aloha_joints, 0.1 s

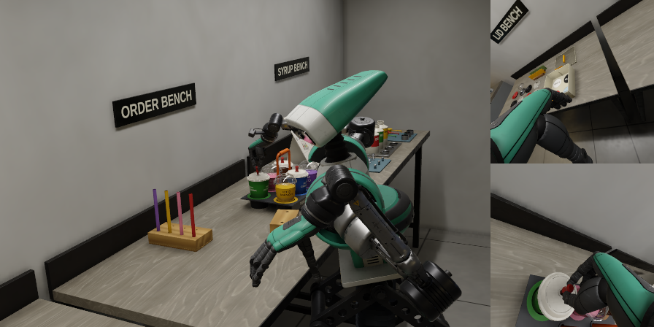R joints 84 117 -66 108 -104 65 -137, 379 -627 167, 1 0 -100, 70 -71 1, 3, tips 15 32 124, 16 56 126, 7 44 70, -10 40 63, -22 39 57. L joints -44 46 113 121 103 -106 -11, 196 521 260, 0 0 -100, -100 0 0, 96, tips 15 12 123, 21 -106 124, 4 -106 125, -13 -107 122, -28 -104 102. Torso joints 176. Base. Camera 133 1493 751, 13 -96 -26, -99 -12 -5
[-0.774, 0.795, 1.977, 2.114, 1.802, -1.855, -0.189, 1.00, 0.015, 0.012, 0.123, 0.021, -0.106, 0.124, 0.004, -0.106, 0.125, -0.013, -0.107, 0.122, -0.028, -0.104, 0.102, 1.463, 2.038, -1.159, 1.880, -1.823, 1.139, -2.388, 0.03, 0.015, 0.032, 0.124, 0.016, 0.056, 0.126, 0.007, 0.044, 0.070, -0.010, 0.040, 0.063, -0.022, 0.039, 0.057, 0.176, 0.000, 0.000, 0.000]

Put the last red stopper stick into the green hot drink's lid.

[-0.774, 0.795, 1.976, 2.114, 1.802, -1.855, -0.189, 1.00, 0.015, 0.012, 0.123, 0.021, -0.106, 0.124, 0.004, -0.106, 0.125, -0.013, -0.107, 0.122, -0.028, -0.104, 0.102, 1.452, 2.043, -1.189, 1.889, -1.837, 1.101, -2.370, 0.00, 0.016, 0.035, 0.123, 0.016, 0.053, 0.124, 0.007, 0.044, 0.070, -0.010, 0.040, 0.063, -0.021, 0.039, 0.058, 0.176, 0.000, 0.000, 0.000]
